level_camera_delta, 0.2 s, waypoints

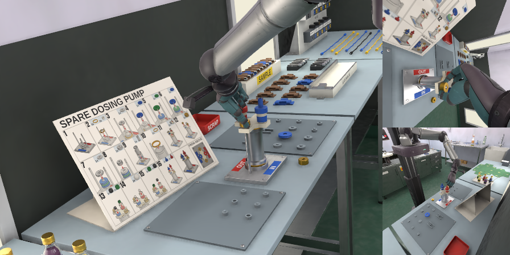R 84 404 1175, 48 87 13, -26 0 97, 12, tips 17 28 124, 16 66 125, 6 44 71, -10 40 63, -21 40 56. Base. Camera 1369, -4 32 95, 99 13 0

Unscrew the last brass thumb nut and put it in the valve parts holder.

R503499499500442500488t499507498i500492497m500500499r500500497l501500499 B499500500
